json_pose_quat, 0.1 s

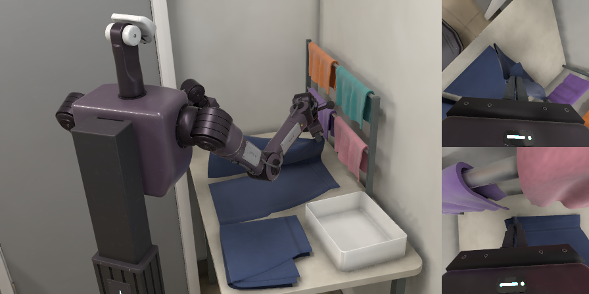R 703 -387 136, 42 -18 -89, -79 -55 -27, 5. L 468 -55 244, 41 -15 -90, 88 -19 44, 3. Base. Camera -1074 -763 1081, 80 36 -47, 37 -92 -7
{"right": {"position": [0.703, -0.387, 0.136], "rotation": [0.027, -0.849, 0.473, -0.234], "gripper": 0.005}, "left": {"position": [0.468, -0.055, 0.244], "rotation": [0.192, 0.762, 0.607, 0.117], "gripper": 0.003}, "base": [0.000, 0.000, 0.000]}

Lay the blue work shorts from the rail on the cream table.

{"right": {"position": [0.695, -0.393, 0.129], "rotation": [0.029, -0.848, 0.473, -0.237], "gripper": 0.004}, "left": {"position": [0.451, -0.065, 0.228], "rotation": [0.180, 0.765, 0.609, 0.110], "gripper": 0.004}}
